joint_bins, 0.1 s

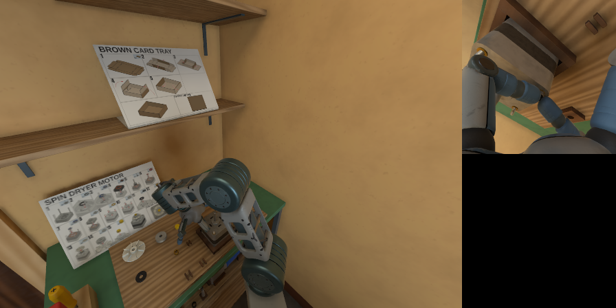R joints 19 -65 18 112 39 57 -1, 519 57 99, 10 -39 -91, 97 25 0, 3, tips 0 -11 128, 124 0 138, 0 11 128, -124 0 138. Torso joints 582. Base. Camera 24 129 730, 80 -33 -50, -38 -93 0

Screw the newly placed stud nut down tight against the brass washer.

126 133 132 122 129 134 137 0 128 129 128 128 128 128 128 131 127 128 128 128 128 128 128 128
